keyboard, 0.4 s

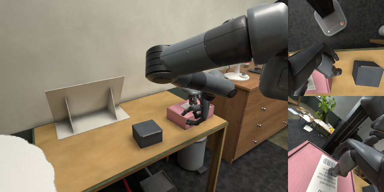R 283 483 902, 13 97 -19, 52 -23 -82, 54, tips 18 12 124, 27 83 125, 6 83 125, -13 41 67. L 188 450 728, -76 55 34, -51 -83 22, 28, tips 17 -24 124, 26 -69 125, 6 -69 124, -13 -40 67. Base. Camera 592, -1 41 91, 100 3 0

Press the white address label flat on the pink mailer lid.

R> d11 r4 s15 z2 thumb -1 -1 0
